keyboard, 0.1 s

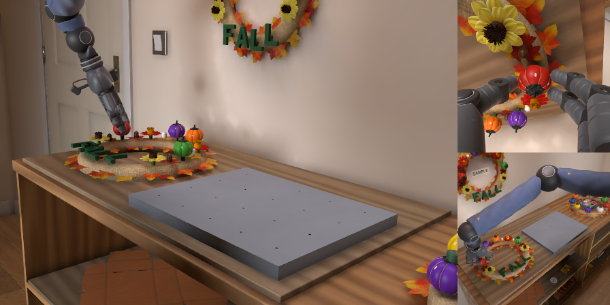R -311 275 1434, 38 92 12, -25 -3 97, 47, tips 0 -35 177, 15 34 178, -15 33 178. Camera 372, 1 24 97, 100 -3 0

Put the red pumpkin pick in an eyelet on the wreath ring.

> z7 middle 0 3 0
